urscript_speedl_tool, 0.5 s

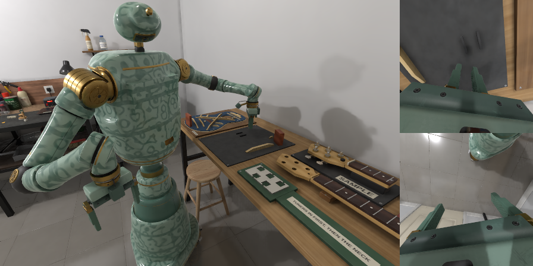R -254 426 389, 0 100 1, 65 0 76, 110. L 294 447 1040, 0 100 0, 11 0 99, 24. Base. Camera 511, -2 42 91, 100 4 0

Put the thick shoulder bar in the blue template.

speedl(in_tool([0.000, 0.000, 0.000, 0.00, 0.00, 0.00]), a=5) # right
rq_move(0) # right
speedl(in_tool([-0.037, -0.229, 0.001, 0.00, -0.01, -0.68]), a=5) # left
rq_move(199) # left
set_base([0.000, 0.000, 0.000])
